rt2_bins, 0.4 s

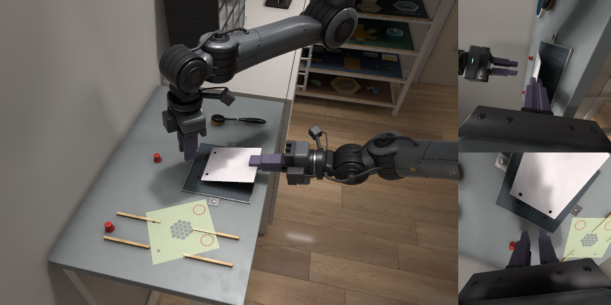R 407 -160 79, 5 1 -100, -14 99 0, 20. L 266 -103 45, 83 -52 -21, -18 11 -98, 0. Base. Camera 498 385 641, -23 -65 -72, -94 33 0

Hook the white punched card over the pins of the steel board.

0 128 128 128 128 128 128 202 140 120 126 128 128 128 255 128 128 128
